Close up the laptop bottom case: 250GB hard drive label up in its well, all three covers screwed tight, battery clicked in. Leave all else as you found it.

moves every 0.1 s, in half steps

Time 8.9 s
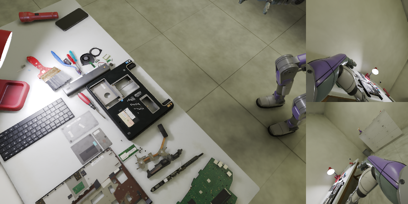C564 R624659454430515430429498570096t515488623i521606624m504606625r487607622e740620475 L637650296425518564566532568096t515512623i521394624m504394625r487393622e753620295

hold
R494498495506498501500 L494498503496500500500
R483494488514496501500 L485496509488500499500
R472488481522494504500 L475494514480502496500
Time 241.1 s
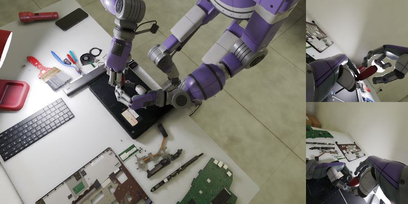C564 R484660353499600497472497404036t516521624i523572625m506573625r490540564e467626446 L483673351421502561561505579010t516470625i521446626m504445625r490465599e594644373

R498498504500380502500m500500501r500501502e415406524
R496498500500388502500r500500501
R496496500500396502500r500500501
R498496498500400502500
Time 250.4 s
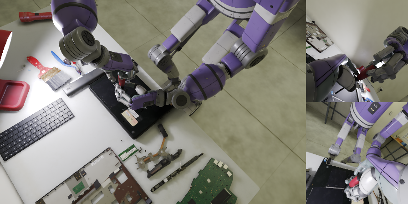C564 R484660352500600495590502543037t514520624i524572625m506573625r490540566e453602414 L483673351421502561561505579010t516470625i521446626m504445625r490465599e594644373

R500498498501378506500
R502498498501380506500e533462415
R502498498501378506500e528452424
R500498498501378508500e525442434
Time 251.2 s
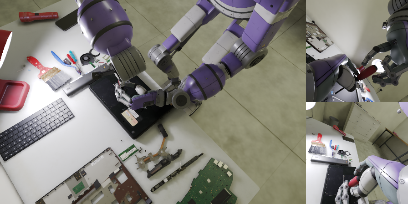C564 R484660352499600496482504598037t514520624i524572625m506573625r490540566e461587390 L482673351421502561561505579010t516470625i521446626m504445625r490465599e593644373

R500500500
hold
hold
R500500498t501505500i500495500m500496500
R501500494t501511500i500489500m500490500
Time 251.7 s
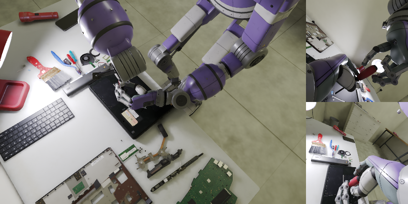C564 R484660352499600496483504598032t515523624i524570625m506571625r490540566e461587390 L483673351421502561561505579010t516470625i521446626m504445625r490465599e594644373

R503500494500502500500t500512500i500489500m500489500
R502500496t500505499i499497499m500498499
Rt501517494i498492497m500493497r500500498
R500502498t504532486i497485494m500486493r500500497
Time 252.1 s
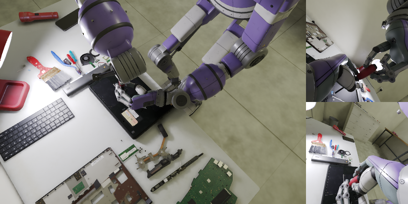C564 R484660351499600496484504599015t515533623i523563625m506564624r490540565e462587389 L483673351421502561561505579010t516470625i521446626m504445625r490465599e594644373

R500502498500502500500t505538481i497479492m499480491
R500504500r500500497
Rt503532484i497482493r500500497
R500504500500502500500t501525489i498486495m501485494
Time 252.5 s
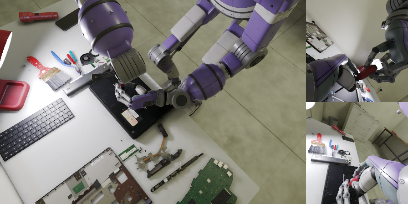C564 R484660351499600496484504599010t518536623i523560624m504563624r490540561e462587389 L483673351421502561561505579010t516470625i521446626m504445625r490465599e594644373

Rt500528487i497484494m501483493r500500497
R500506500t500530485i497483493m501483492
Ri497484493r500501497
Rt499527487i498485494m501484493
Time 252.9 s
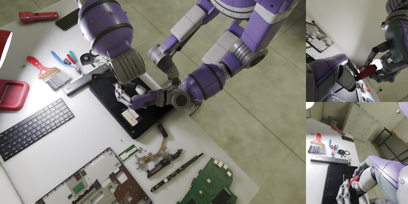C564 R484660351499600496485504599011t518535623i524560624m505563624r490541557e462587389 L483673351421502561561505579010t516470625i521446626m504445625r490465599e593644373

Rt499526488i498486494m501485493
Rt498525489i497487495r500501499
Rt498525489r500497502
Rr500496502
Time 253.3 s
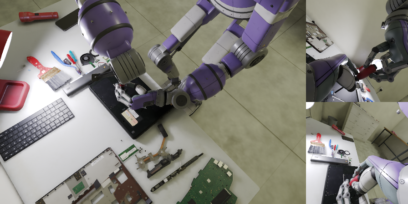C564 R484660351499600496485504599011t516535623i524560624m506563624r490540558e462587389 L483673351421502561561505579010t516470625i521446626m504445625r490465599e593644373

hold
Rt500525489
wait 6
R500500500
R500494500
R500492500
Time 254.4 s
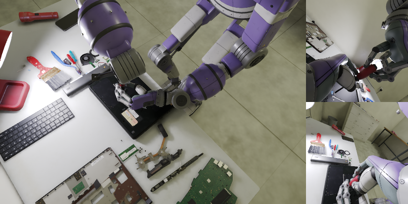C564 R484660351499600496485504599011t516535623i523560624m507563624r490538559e462587389 L483673351421502561561505579010t516470625i521446626m504445625r490465599e594644373

R500490500
hold
hold
hold
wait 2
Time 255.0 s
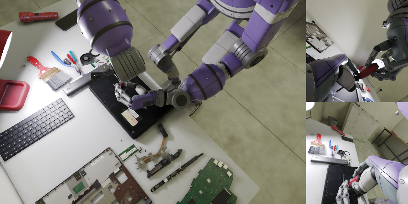C564 R484658351499600496485504599011t516535623i523560624m507563624r490538559e462587389 L483673351421502561561505579010t516470625i521446626m504445625r490465599e594644373

R500500502 L500500502
R502500504 L500500504
hold
R500500502
hold
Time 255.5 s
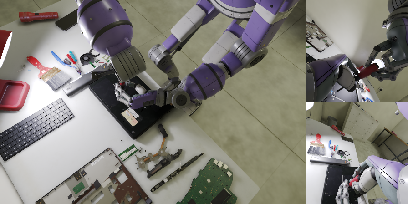C564 R484658352499600496485504599011t516535623i523560624m507563624r490538559e461587390 L482673352421502561561505579010t516470625i521446626m504445625r490465599e594644373

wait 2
R500502500
R500504500
R500506500
R500506500
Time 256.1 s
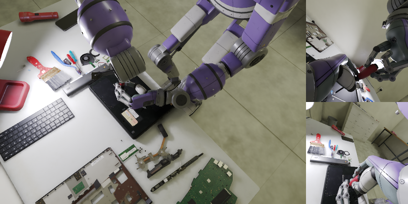C564 R484659352499600496485504599011t516535623i523560624m507563624r490538559e461587390 L482673352421502561561505579010t516470625i521446626m504445625r490465599e594644373

R500508500
R500508500
R500506500 L502500500
hold
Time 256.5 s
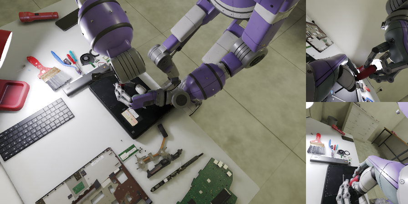C564 R484660352499600496485504599011t516535623i523560624m507563624r490538559e462588390 L483673352421502561561505579010t516470625i521446626m504445625r490465599e594644373

L502502498
hold
L500500500
hold
hold
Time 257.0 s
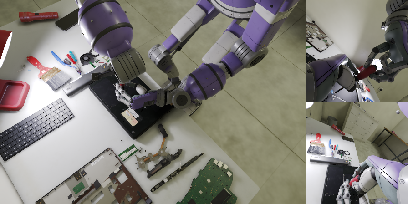C564 R484660352499600496485504599011t516535623i523560624m507563624r490538559e462588390 L483673352421502561561505579010t516470625i521446626m504445625r490465599e594644373

hold
R500498500
R500494500
R500492500
R500492500
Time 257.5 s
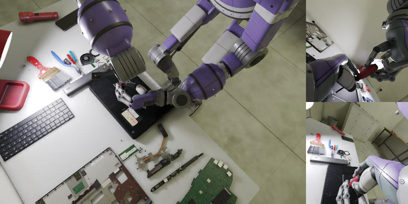C564 R484659352499600496485504599011t516535623i523560624m507563624r490538559e461587390 L483673352421502561561505579010t516470625i521446626m504445625r490465599e594644373

hold
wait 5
R500502498 L500500498
R500504498
R500506500
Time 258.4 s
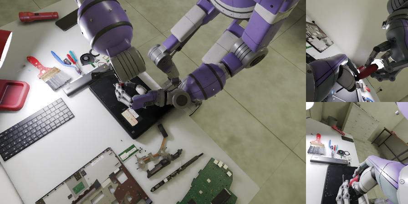C564 R484659351499600496485504599011t516535623i523560624m507563624r490538559e461587389 L483673351421502561561505579010t516470625i521446626m504445625r490465599e594644373

R500506500
R500508500
hold
hold
hold
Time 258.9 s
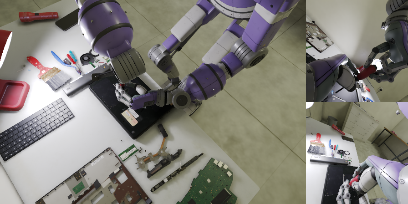C564 R484660351499600496485504599011t516535623i523560624m507563624r490538559e462588389 L483673351421502561561505579010t516470625i521446626m504445625r490465599e594644373

hold
hold
R498504502498550498500e491508513
R498504502498600496500
R496504502499622494500
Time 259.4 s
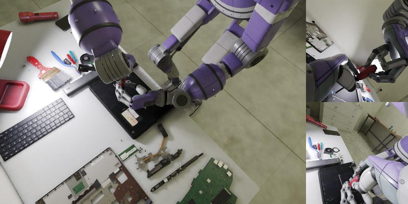C564 R484660352499600496531504595011t516535623i523560624m507563624r490538559e460590393 L483673351421502561561505579010t516470625i521446626m504445625r490465599e594644373

R498504502499622494500e464524563 L498500500
R498504504499622494500
R498506504499624494500e457520592
R498506504499624494500
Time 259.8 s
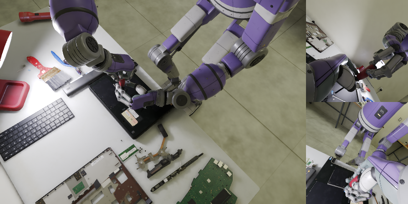C564 R484660352499600496593503536011t516535623i523559624m507563624r490538559e452594408 L483673351421502561561505579010t516470625i521446626m504445625r490465599e594644373

R500506502499626494500e465514611 L498500498
R500506502499624494500
R500506502499624494500
R502506502499612494500
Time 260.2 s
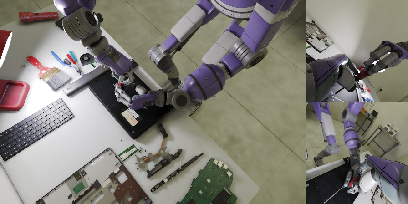C564 R484660352498600497587500450011t516534623i523559624m507563624r490538559e446596430 L483673351421502561561505579010t516470625i521446626m504445625r490465599e593644373

R504506502499604494500e504526581
R506506501499598494500e529564575
R504506500498600496500e553594568
R502506500498606496500
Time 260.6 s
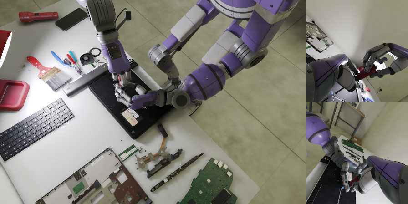C564 R485660352500600497532497405011t516534623i523559624m507563624r490537559e451607445 L483673351421502561561505579010t516470625i521446626m504445625r490465599e594644373

R500506500498614496500
R498506498498618498500
R500506496498624496500
R500506496500626496500
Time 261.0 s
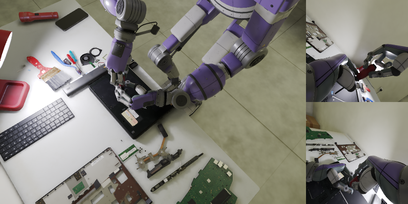C564 R485660351500600496460496409011t516534623i523559624m507563624r490537559e466625445 L483673351421502561561505579010t516470625i521446626m504445625r490465599e593644373

R498506498500626496500e603576420
R500506498500614498500
R500504500502568500500
hold
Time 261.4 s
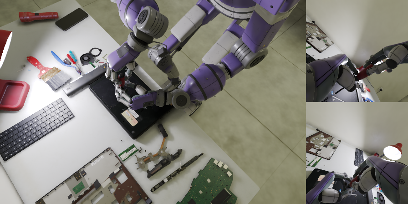C564 R485660351500600496408498461011t516534623i523559624m507563624r490537559e484637431 L483673351421502561561505579010t516470625i521446626m504445625r490465599e594644373

hold
hold
Rt500518493i498491497m499489496
Rt500505498i499497499m500497499
R500506500500498500500t500499500i500501500m500501500
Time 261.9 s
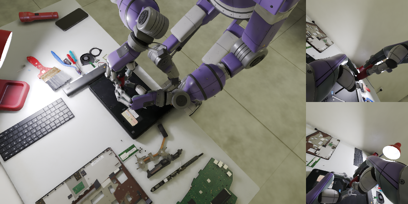C564 R485660351499600496408498462012t516534623i523560624m506563624r490537559e484637430 L483673351421502561561505579010t516470625i521446626m504445625r490465599e594644373

Rt500499500i500501500
R500504502500498500500t500499500i500502500m500502500
R500502502500490500500t500498500i500503500m500502500
R500498504500452502500t500493500i500507500m500507500r500500502e454478540
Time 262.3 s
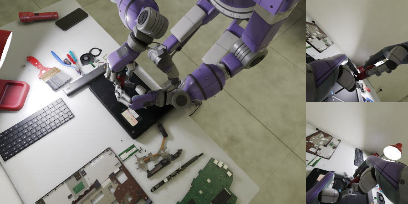C564 R485661351499600496408498460016t516532623i523561624m506565624r490537559e483637431 L483673351421502561561505579010t516470625i521446626m504445625r490465599e594644373

R497496506500410504500t500490501i500510501m500509501r500501504
R495494508502386504500t499492501m500506501r500501504
R497494508502378504500t499495501r500502504e402418573
R498494504500380502500i500502500r500502504e406408551
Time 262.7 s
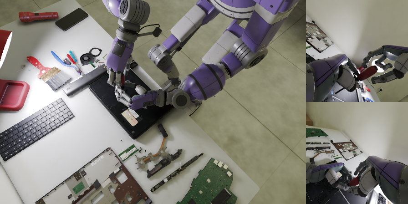C564 R485660352498600497462497408035t515522624i523571625m507573625r490539563e466625446 L483673351421502561561505579010t516470625i521446626m504445625r490465599e593644373

R498496502500380502500
R496496500498388500500
R496496500498396500500e444422476
R496498500500402502500
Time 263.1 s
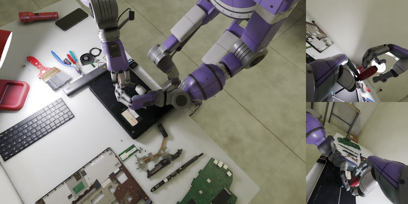C564 R484660353499600497533497406037t515521624i523572625m507573625r490540566e451608446 L482673351421502561561505579010t516470625i521446626m504445625r490465599e594644373

R496498498500402502500
R498498498500396502500
R498498498502390502500
R500498496502384504500
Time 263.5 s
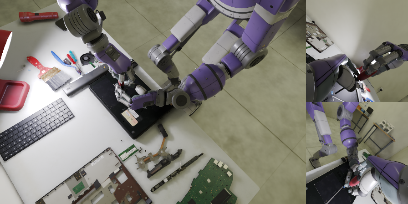C564 R484660353499600496592500462037t515521624i523572625m507573625r490540566e448602432 L482673351421502561561505579010t516470625i521446626m504445625r490465599e594644373

R502498496502380504500
R502498498502376504500e526480384
R502498498502376504500e528466386
R500498498501380506500
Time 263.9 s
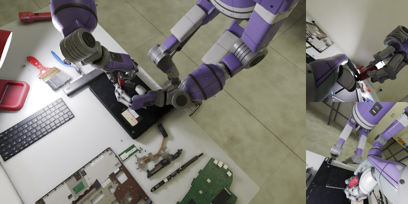C564 R484660352500600495593502536037t515521624i523572625m507573625r490540566e453598410 L483673351421502561561505579010t516470625i521446626m504445625r490465599e593644373

R500498498501376506500e537470409
R500498498501378506500
R500498498501380506500e529454433
R502498498501386506500
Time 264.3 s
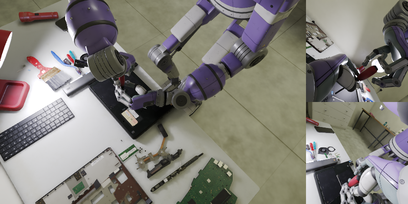C564 R484660352501600495520505598037t515521624i523572625m507573625r490540566e459591394 L483673351421502561561505579010t516470625i521446626m504445625r490465599e593644373

R500498500501424506500
R500500500502464504500
R500500500502486502500
hold
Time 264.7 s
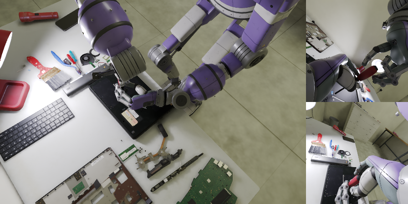C564 R484660352499600496482504598037t515521624i523572625m507573625r490540566e461588390 L482673351421502561561505579010t516470625i521446626m504445625r490465599e593644373

hold
Rt500501500m500499500
R500500498t500507500i500495500m500494500
R500500496500502500500t500512500i500489500m500488500
R502500496i500489500m500489500
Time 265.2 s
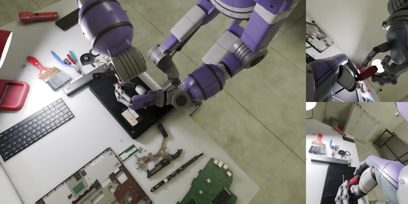C564 R484660352499600496483503598025t515527624i523568625m507567626r490540566e461588390 L483673351421502561561505579010t516470625i521446626m504445625r490465599e593644373

R502500496t501510497i500495499m500495498r500500499
R500500498500502500500t503524491i499490496m499489495r500500497
R500502500t505538481i498483493m499483491
Rt505538480i497480492m499481490r500500497
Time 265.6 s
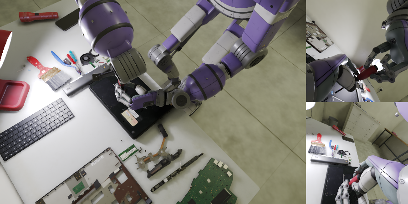C564 R484660351499600497484503599014t516534623i524563625m506563625r490540564e462589390 L483673351421502561561505579010t516470625i521446626m504445625r490465599e593644373

R500502500i496480492m499480490r500500497
R500504500500502500500t504534483i496482493
Rt502527488i498485495m498484493r500500497
R500506500
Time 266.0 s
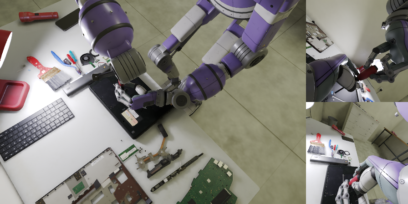C564 R485660352499600497485503599013t516534623i523562625m508563625r490540560e462589390 L483673351421502561561505579010t516470625i521446626m504445625r490465599e593644373

Rr500501497
Rt503529487
Rt503526488i497487495r500501498
Rt503525490m499485494r500501498
Rt503524490i497488496
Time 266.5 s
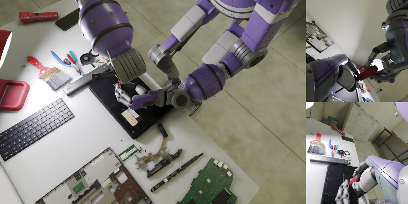C564 R485660352499600497485503599013t515534623i524562625m507563625r490541557e462589390 L483673351421502561561505579010t516470625i521446626m504445625r490465599e593644373

Rm499486494r500496502
hold
hold
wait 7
R500502500
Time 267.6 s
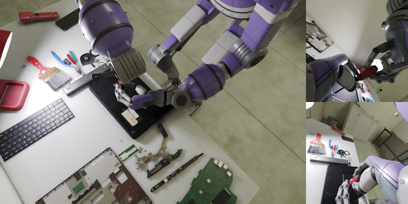C564 R484660352499600497485503599013t515534623i523562625m507563625r490538559e462589390 L483673351421502561561505579010t516470625i521446626m504445625r490465599e593644373

R500496500
R500492498e496488500
R500490498
hold
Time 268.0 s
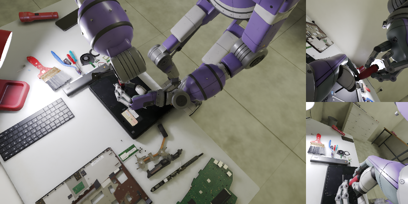C564 R485659351499600496485503599013t515534623i523562625m506563625r490538559e461587389 L483673351421502561561505579010t516470625i521446626m504445625r490465599e594644373

hold
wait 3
R496498504 L496500504
R491500505 L491500505
hold
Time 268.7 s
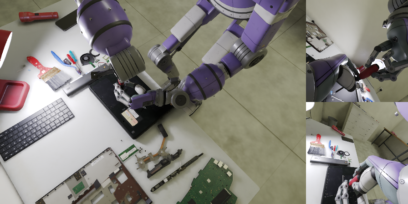C564 R484658352499600497485503599013t515534623i523562625m506563625r490538559e461587390 L482673352421502561561505579010t516470625i521446626m504445625r490465599e593644373

hold
hold
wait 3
R500504500
R500506500
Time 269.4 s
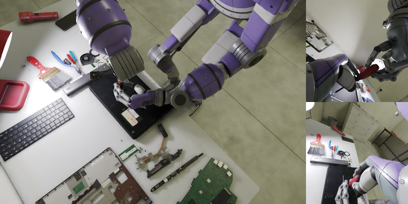C564 R483659352499600497485503599013t515534623i523562625m506563625r490538559e461587390 L481673352421502561561505579010t516470625i521446626m504445625r490465599e593644373

R500506500
R500508500
R500508500
R500506500 L504500500
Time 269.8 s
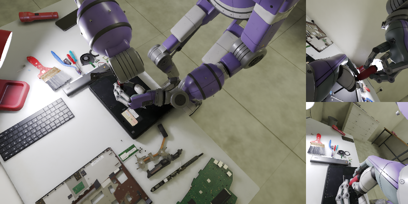C564 R483660352499600497485503599013t515534623i523562625m506563625r490538559e461588390 L482673352421502561561505579010t516470625i521446626m504445625r490465599e593644373

hold
L504500500
hold
hold
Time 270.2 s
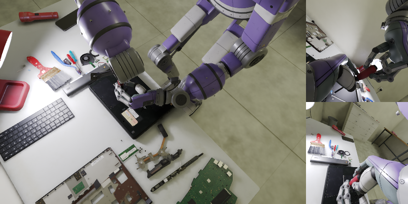C564 R483660352499600497485503599013t515534623i523562625m506563625r490538559e461588390 L482673352421502561561505579010t516470625i521446626m504445625r490465599e593644374

Li500500499
Li500498500
Li500499499
R500504500
R500500500 Li500501500
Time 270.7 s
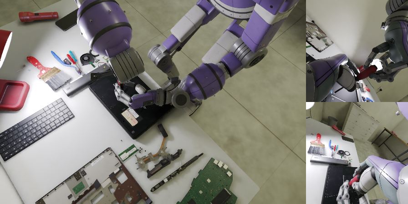C564 R483660352499600497485503599013t515534623i523562625m506563625r490538559e461588390 L482673352421502561561505579010t516470625i521445625m504445625r490465599e593644374

R500496500
R500492500
R500492500
hold
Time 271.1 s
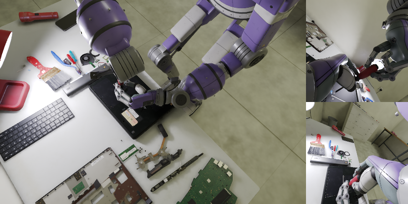C564 R484659352499600497485503599013t515534623i523562625m506563625r490538559e461587390 L482673352421502561561505579010t516470625i521446625m504445625r490465599e593644374

R500498500
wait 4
R502498500 L502500498
hold
hold
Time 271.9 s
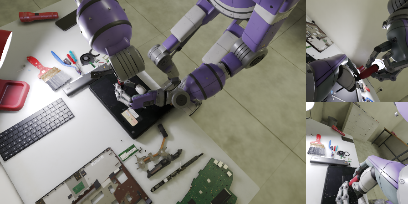C564 R484658352499600497485503599013t515534623i523562625m506563625r490538559e461587390 L483673352421502561561505579010t516470625i521446625m504445625r490465599e594644373

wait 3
R500502498
R500504498
R500506500
R500508500
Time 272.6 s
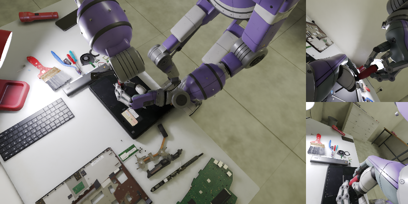C564 R484659352499600497485503599013t515534623i523562625m506563625r490538559e461588390 L483673352421502561561505579010t516470625i521446625m504445625r490465599e594644373

R500508500
R500508500
R500506500
L498502500
hold
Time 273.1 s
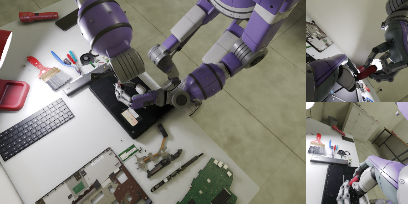C564 R484660352499600497485503599013t515534623i523562625m506563625r490538559e461588390 L482673352421502561561505579010t516470625i521446625m504445625r490465599e594644373

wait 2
R500500500
R500496500
R500494500
R500492500
